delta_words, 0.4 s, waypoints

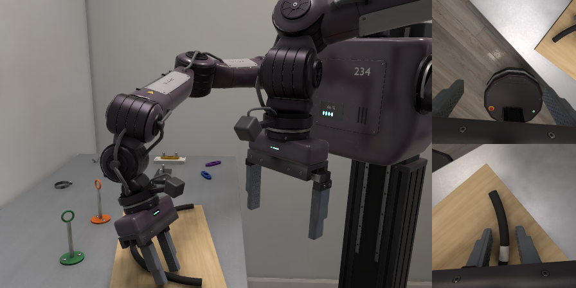R -83 380 564, 34 93 -16, -43 0 -90, 32. L 102 239 500, 0 100 0, -63 0 78, 110. Camera 407, 0 25 97, 100 -1 0

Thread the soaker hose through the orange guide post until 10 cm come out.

R down 1 close 7 L right 0
